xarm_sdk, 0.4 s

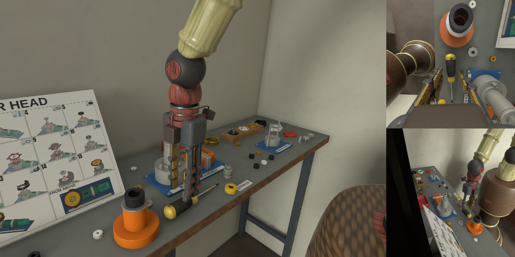R 486 -8 73, 0 1 -100, 98 -18 0, 44. Camera 212 401 411, 49 -80 -36, -85 -53 3
arm.set_servo_cartesian([486.0, -7.8, 73.4, 180.0, -0.4, 79.7])
arm.set_gripper_position(282)

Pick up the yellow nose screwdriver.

arm.set_servo_cartesian([485.9, -6.8, 70.9, 179.8, -0.1, 79.7])
